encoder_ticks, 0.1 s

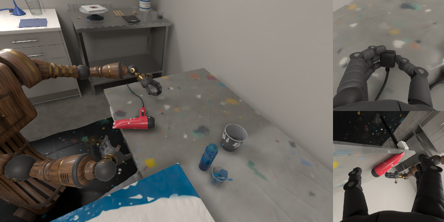R joints 58 -16 48 46 -106 -143, 647 109 840, -26 75 -61, -93 -2 38, 126, tips 0 -75 145, 23 74 147, 0 74 147, -23 74 147. L joints 20 58 68 83 -45 43, 678 657 810, 85 -8 -52, -20 -96 -18, 29, tips 0 23 144, 23 -15 145, 0 -24 146, -23 -23 146. Torso joints 557. Camera 949 -312 1595, -14 71 -69, 95 28 10
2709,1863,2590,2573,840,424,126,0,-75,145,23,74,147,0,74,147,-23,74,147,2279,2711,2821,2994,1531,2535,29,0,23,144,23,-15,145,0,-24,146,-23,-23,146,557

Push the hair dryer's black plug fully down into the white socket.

2708,1863,2591,2572,840,424,126,0,-75,145,23,74,147,0,74,147,-23,74,147,2148,2729,2913,3122,1755,2528,15,0,-11,126,23,-7,142,0,-1,138,-23,-1,138,557
